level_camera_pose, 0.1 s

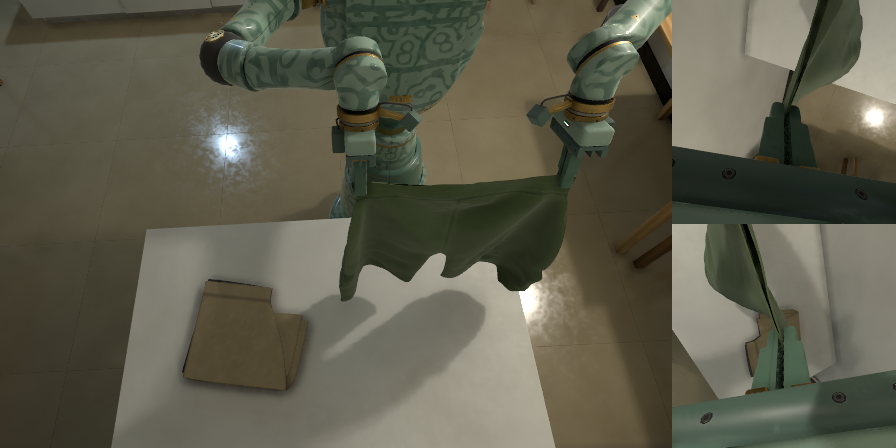R 14 689 418, 1 90 -43, 2 -43 -90, 3. L 372 689 425, 1 90 -43, -2 43 90, 3. Base. Camera 1246, -4 89 45, 100 4 0
R504672355501590457502457410003 L593672356501590457498543590003 B500500500

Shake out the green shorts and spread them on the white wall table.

R504672355501590457502457410000 L593672356501590457498543590000
